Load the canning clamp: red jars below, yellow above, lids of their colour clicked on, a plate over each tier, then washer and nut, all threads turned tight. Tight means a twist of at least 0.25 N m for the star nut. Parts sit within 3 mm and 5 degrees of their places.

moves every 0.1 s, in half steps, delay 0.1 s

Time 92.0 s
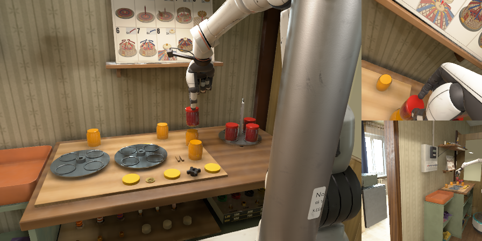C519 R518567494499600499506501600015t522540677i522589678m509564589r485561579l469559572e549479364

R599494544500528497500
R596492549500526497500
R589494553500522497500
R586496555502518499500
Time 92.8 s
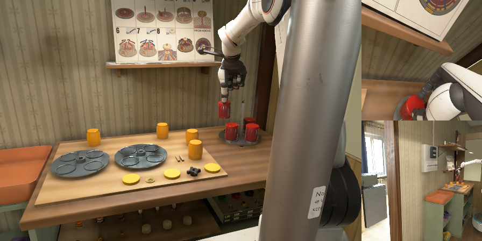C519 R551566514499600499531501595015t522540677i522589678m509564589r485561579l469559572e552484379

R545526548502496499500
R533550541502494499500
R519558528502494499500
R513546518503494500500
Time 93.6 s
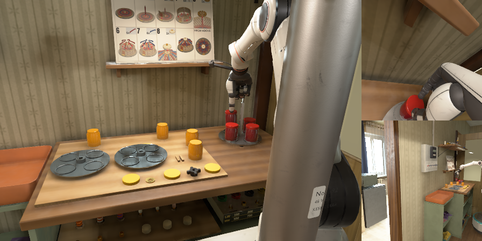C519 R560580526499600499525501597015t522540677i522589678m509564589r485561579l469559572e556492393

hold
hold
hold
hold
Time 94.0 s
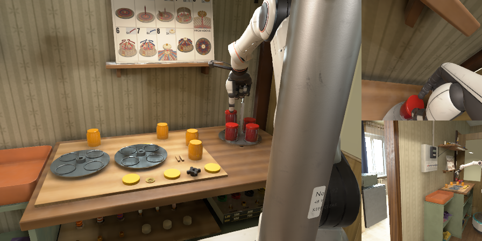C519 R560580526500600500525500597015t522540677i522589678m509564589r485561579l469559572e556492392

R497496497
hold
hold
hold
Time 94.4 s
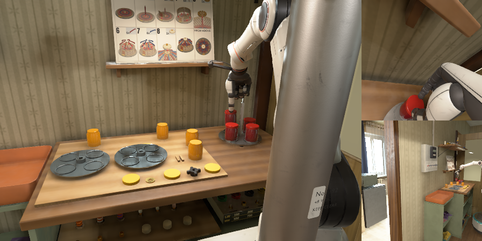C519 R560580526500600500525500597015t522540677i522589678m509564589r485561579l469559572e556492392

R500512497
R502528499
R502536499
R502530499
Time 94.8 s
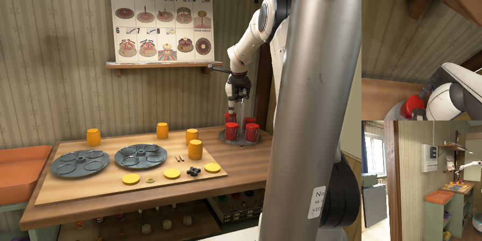C519 R560585527500600500525501597015t522540677i522589678m509564589r485561579l469559572e556493394

R502522496
R502514496
hold
hold
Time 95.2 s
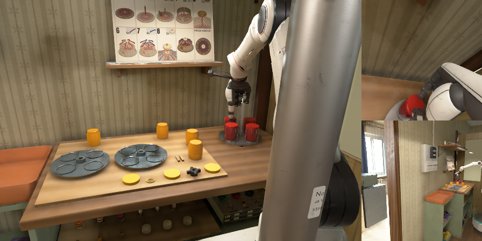C519 R560589526500600500525500597015t522540677i522589678m509564589r485561579l469559572e556493394

R502500499t501520494
Rt501515496i502486496m500500503r500499502l501499502
Rt500505498i500498498m500497509r500498505l501498505
Rt499498499i499505499m500498514r501497511l502496508
Rt500497500i499506500r500498507l501497509
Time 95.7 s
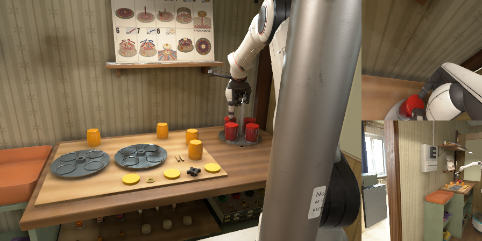C519 R560589526499600500525501597014t522541676i522591677m509561598r486559585l469557577e556493395

Rt500496500i499506500m500501507
Ri500502500r500500503l500501504
Rt500496500m500500502l501500502
Rr500500503l501500501
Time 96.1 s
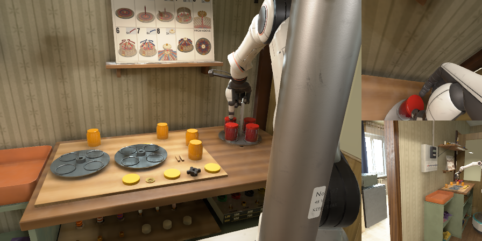C519 R560589526500600500525501597020t521538676i522597678m509562605r486558591l470555584e556493395

R500496497r500499502
Rt500498501r500499502
R499494498t500500501
R499490498t500502500
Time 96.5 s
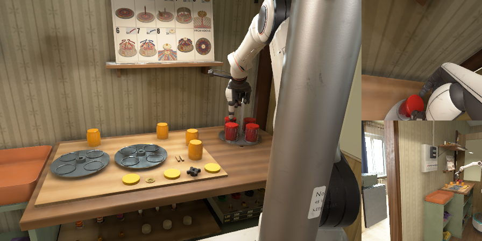C519 R560589526500600500525501597023t521535677i522597678m509562605r486557594l470555585e556493394

R497482497
R495474494
R482470489
R471472485
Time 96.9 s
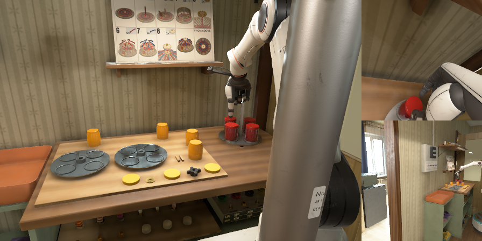C519 R558584525499600500525500597021t521537677i522597678m509562605r486557594l470555585e555492392

R470480487
R477488488
R488496492
hold
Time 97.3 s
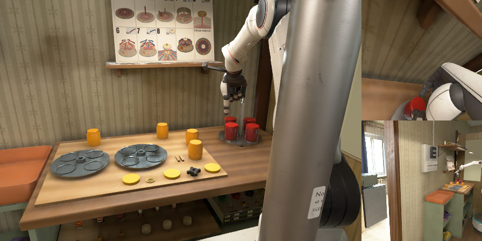C519 R553581523500600500525500597021t521537677i522597678m509562605r486557594l470555585e553490390

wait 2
Rt500499500i499502501
Rt500488502i499514503
Rt500469503i499531503
Rt500458500i500543498
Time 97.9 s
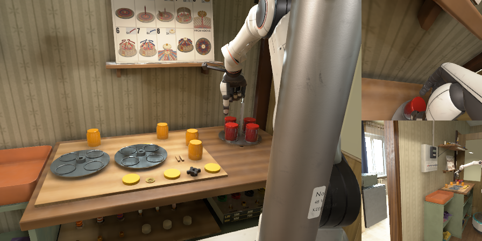C519 R553581523500600500525500597043t521523679i521613681m509562605r486557594l470555585e553490390

Rt501464497i501533496
Rt500477496i501519496
hold
hold
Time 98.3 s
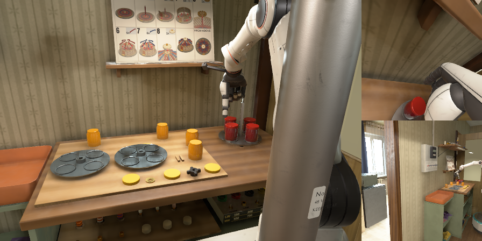C519 R553581523500600500525500597098t521485676i522647677m509562605r486557594l470555585e553490390

hold
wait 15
R485500486500496503500i500495501
R466502474501492507500t500506501i500487502
R446504459502488509500t500511501i500483501
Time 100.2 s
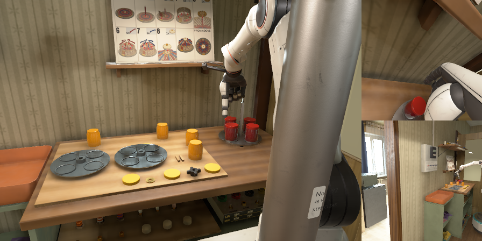C519 R551582521498600499523501597097t521485675i522644677m509562605r486557594l470555585e553489388

R431508446502484511500t500513501i500486501
R419510438502480514500t500512500i500488500
R418510436500480516500t500512500i500487500
R414512435500480516500t500511500i500489500
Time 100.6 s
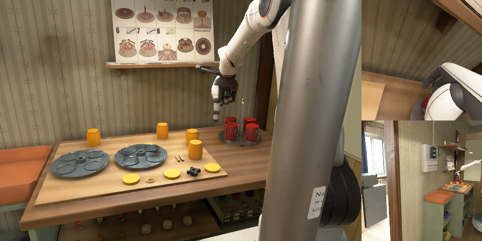C519 R535584510490599501511500599070t521502677i522625678m509562605r486557594l470555585e552484378

R414512435499480517500t500512500i500488495
R415512436499480517500t500511500i500488487
R415512436499480517500t500510499i501488481
R414512435497478518500t500509494i502489484
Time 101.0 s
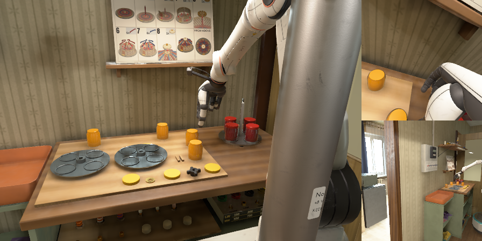C519 R516587496479598499496500600047t521516677i522606668m509562605r486557594l470555585e550481371

R415510436496478517500t500510487i501497492
R416510438496480517500t501509484i501497498
R414512435496480517500i500497500
R415516436496480517500t501504491
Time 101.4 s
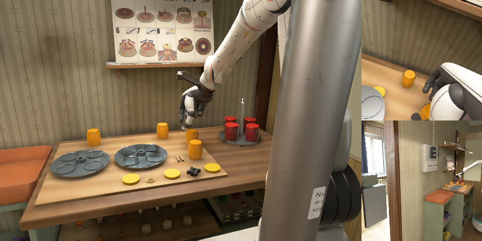C519 R497589482469595494481500598030t523529662i524599657m509562605r486557594l470555585e549480367

R415518439495478518500t501503495
R415524439493478517500t501503497
R416528440493480517500t500503499
R420530442495482515500t500503499
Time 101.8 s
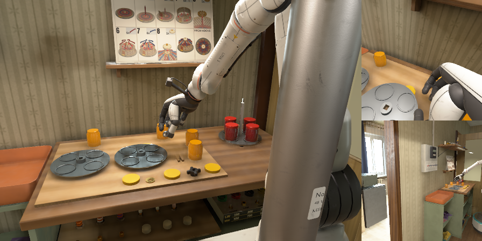C519 R481593470462592486468501595025t524533655i524596657m509562605r486557594l470555585e547480367

R427530447493482514500
R443522459495486512500t501502500
R464514473497492508500
R483504486t500501500
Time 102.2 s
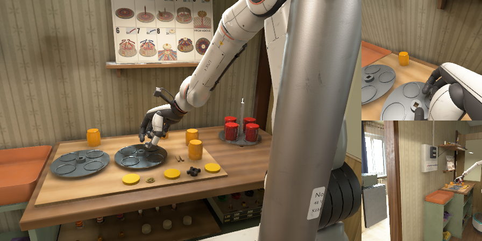C519 R464600458457587478456501590022t524536655i524596657m509562605r486557594l470555585e542482371

R496500495500498503500
hold
hold
hold
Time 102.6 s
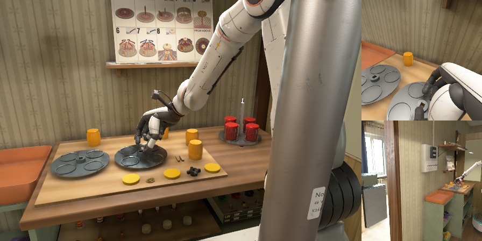C519 R462600457456587477455501589021t524537655i524596657m509562605r486557594l470555585e542482371

hold
hold
R503498500
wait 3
R502510499
R503522497500502500500
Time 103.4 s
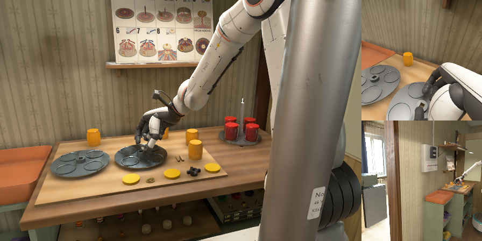C519 R463601458456587477454501589021t524537655i524596657m509562605r486557594l470555585e542482372

R503530497
R502528499
R502520499
R502512499
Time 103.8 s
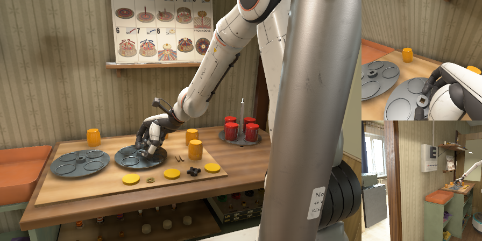C519 R463607458456587477455501589021t524537655i524596657m509562605r486557594l470555585e540484375

R502504499
hold
R502500499
hold
Rt500502500i500497500
Rt501505500i501495500
hold
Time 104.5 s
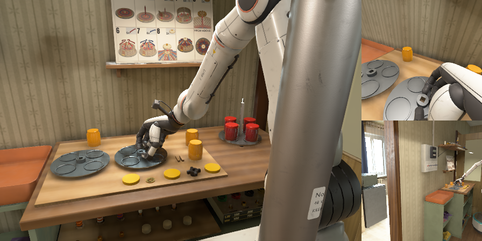C519 R463608458455587477455501589019t524538655i524595656m509562605r486557594l470555585e540484376

Ri500495500
Rt500497500i500499500
Rt500506497i501492497m500500498r500501498l500501498
Rt501517493i503484492m500500495r500500496l501500496
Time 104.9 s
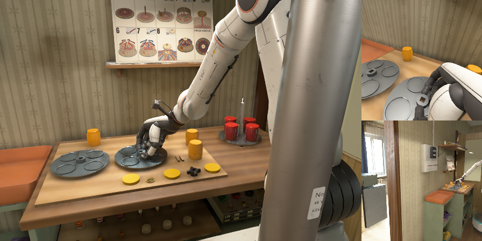C519 R463608458455587477455501589016t525539655i525591656m509562605r486557594l470555584e540484376

Rt502521492i504480490r500500496l501501496
Rt502515494i503485493m500500495r500500496l501501496
R502496499t501513496i502487495m500500496r500500496l501501496
R502492499t501511497i502489496m500500496r500501496
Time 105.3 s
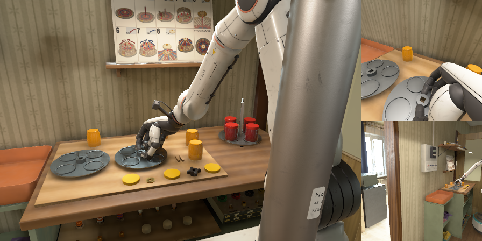C519 R463608458455587477455501589012t525542654i525589656m509562598r486557588l470557579e540484376

R502488499i502489496m500500496r500501496l500501497
R503482500m500500496r500501496l500501497
R510470499t502513495i502486494m500500496r499501496l500501497
R523458499500502500500t502516494i502483492m500501496r499501497l500501497
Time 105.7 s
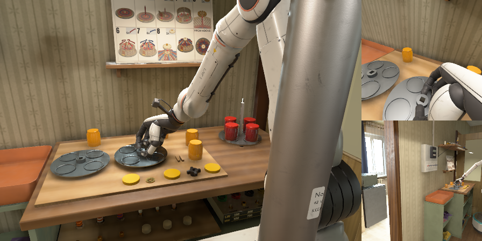C519 R463605458455587477455501589012t524542654i526589656m509562593r486558583l470558575e541483374

R546440497500504500500t502519492i503481490r499502498
R568430499500506500500t503521491i504479489m500502498r500502498l500501498
R585432500500508500500t503524489i505477487
R595442499500508500500t503525488i504476486m500501499r500502499
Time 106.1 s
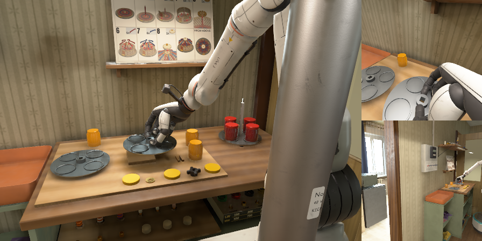C519 R476592458454586480460500592013t524542654i528589657m509564589r486560580l469559572e548479362

R603454500499510498500t503525489
R608464499499510498500
R608470499497510500500
R612468501499510498500
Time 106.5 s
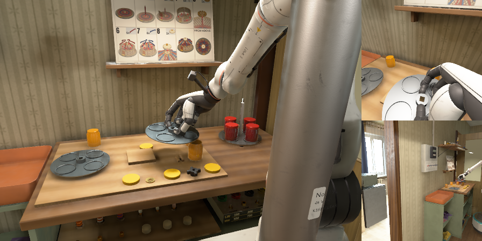C519 R496584458452586483467500594012t522544653i532589657m509564589r486561580l469559572e553477354

R609468500499508498500t507523490i498475485
R611468499499510498500
R612468501499510498500
R609468500499510498500i505476486
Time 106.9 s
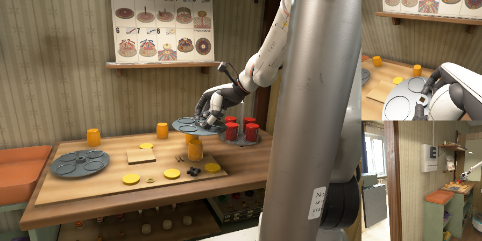C519 R519578458451586488475499597013t526542655i525589656m509564589r486561580l469559572e555476346

R608468502499510498500
R606470500499508498500
R609468500499508498500
R608468502499510498500
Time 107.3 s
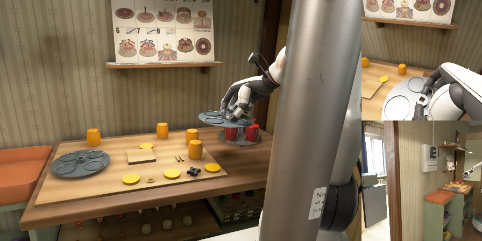C519 R545570459449586492483499599013t527542655i525589656m509564589r486561580l469559572e556476344

R609468500499510498500
R609468500499510498500
R603470500499510498500
R596472501499510498500
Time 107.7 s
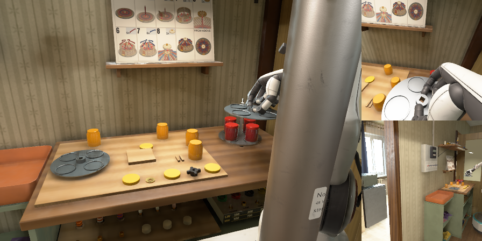C519 R565564460449586496490499600013t527542655i525589656m509564589r486561580l469559572e557476345

R575478501499506498500
R551484501499504498500
R521492500
R504498499
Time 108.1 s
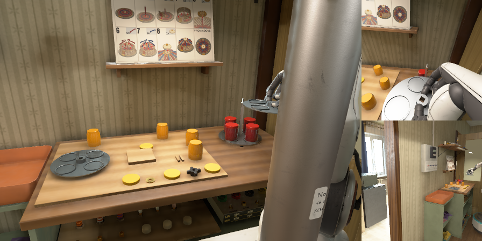C519 R579560460449586498495500600013t527542655i525589656m509564589r486561580l469559572e561476349

R500498500
hold
Rt502525488
hold
R499498498
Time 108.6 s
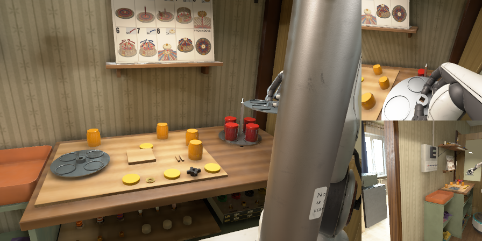C519 R580560460449586497495500600013t527542655i525589656m509564589r486561580l469559572e561476349

R497498500
hold
hold
hold
R496498517
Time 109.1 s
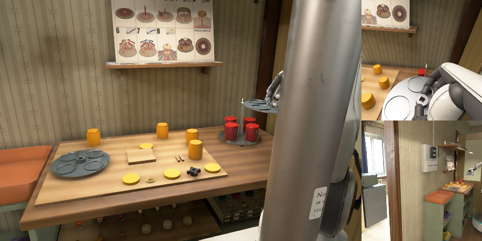C519 R579560460449586497495500600013t526542655i525589656m509564589r486561580l469559572e561476349

R490498540502498499500
R484498567
R481500588502498499500
R477500602503498497500
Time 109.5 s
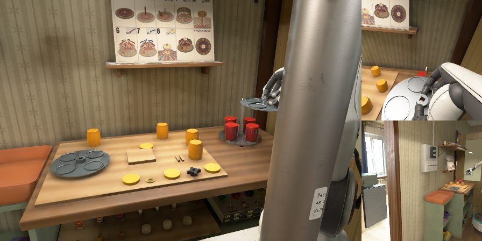C519 R577560471450587497493500600013t526542655i525589656m509564589r486561580l469559572e565478358

R476500606503498497500
R479498606503498497500
R477498608505500496500t501525488
R477498602506500498500
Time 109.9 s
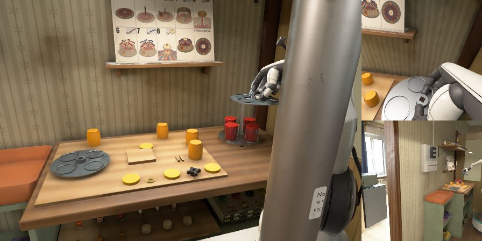C519 R572561494452587495490500600013t526542655i525589656m509564589r486561580l469559572e570484375

R480500592
R485506568504500499500
R490514543
R497518518
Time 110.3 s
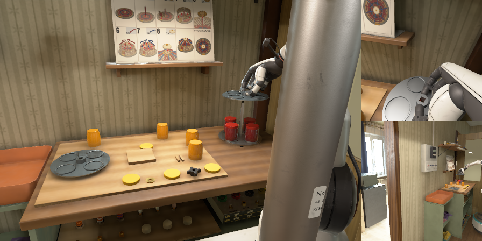C519 R568562511453588495489500599013t525542655i525589657m509564589r486561580l469559572e572490386

R500520503
R500518497
R500516497
R500516497
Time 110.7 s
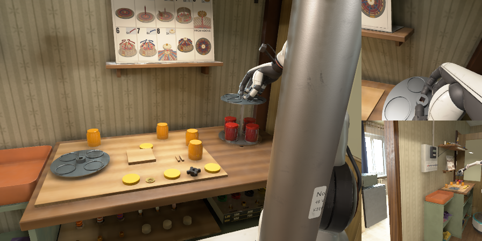C519 R568567514453588497489498599013t525542655i525589657m509564589r486561580l469559572e572492389

R500514497
R500512497
R500512497
R500508497
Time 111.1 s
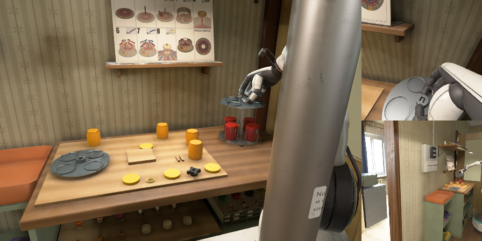C519 R568571514453588497489498599013t525542654i525589656m509564589r486561580l469559572e572492389

hold
hold
hold
hold
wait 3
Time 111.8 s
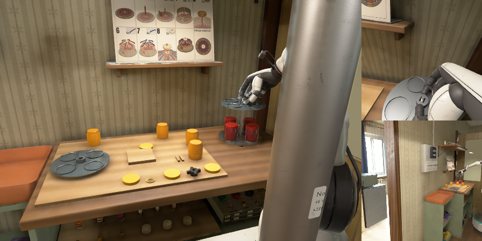C519 R568572514453588497490498599013t525542654i525589656m509564589r486561580l469559572e572492389

R500510497
R500528497500502500500
R500546497
R500550497501504502500
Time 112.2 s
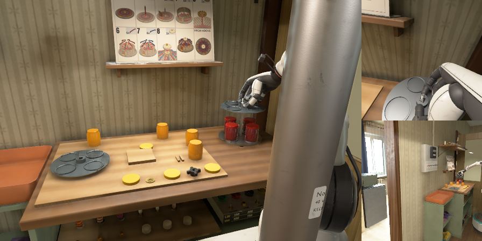C519 R568577514453588497490498600013t525542654i525589656m509564589r486561580l469559572e573492390

R500554497
R500550497500504500500
R500540497
R500526497
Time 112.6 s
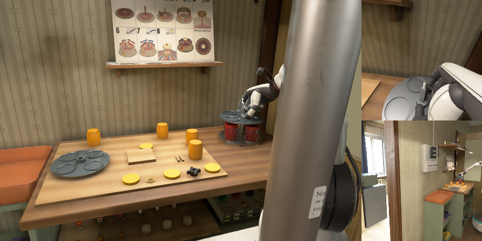C519 R568589514452588498493498600013t525542654i525589657m509564589r486561580l469559572e574495393

R500518497500500500500
R499510498
R499502498
hold
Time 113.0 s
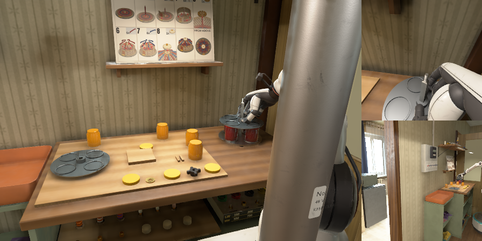C519 R568593514452588498493498600013t525542654i525589656m509564589r486561580l469559572e574496394

R500498497
hold
R500500497t501519492i504481490
Rt500506498i501493497
Rt500499500i499500500
Rt500498500i499501500
Rt500498500i500502500
Rt500498500i500502500
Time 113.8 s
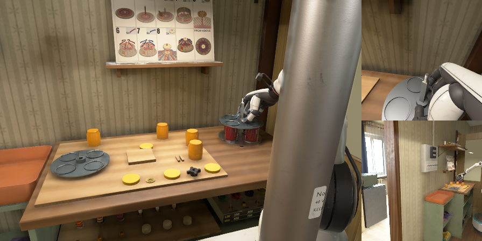C519 R568593514452588498493498600017t526540654i525591656m509564589r486561580l469559572e574496394

Rt499495501i499506500m500499503r500499502l500499502
Rt498492502i499509500m500499508r500500505
Rt497492502i498509500m500497510r500498505l501497507
Rt497493501i499506500m500499510r500495506l501498505
R499500496t497494500i499500500m500500508r500497506l501497505
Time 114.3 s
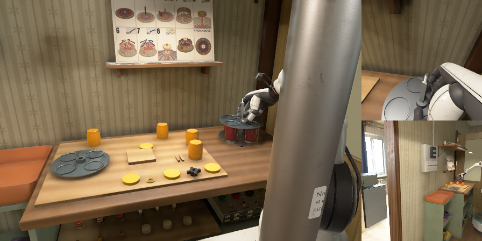C519 R568592514452588498493498600026t525534655i523601656m509561600r486558586l469556578e574496394

R499500496t497496499i501498500r500498505l501498504
R499496496t498499500i500498500m500500503r500501506l501500506
R500492497t499505500i500498499m500500501r500501504l500501504
R500484497t500509499i500495498m500500496r500501499l500501499
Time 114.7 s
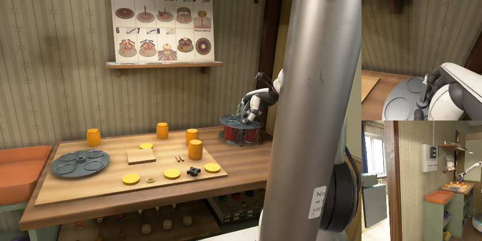C519 R568592514453588498493499600027t523533655i523599656m509562605r486557593l470555584e574496394

R499470498t500502500i500499500m500500501r500500501l500500501
R496456495502500499500
R492436491502500496500m500500503
R489418488499500493500
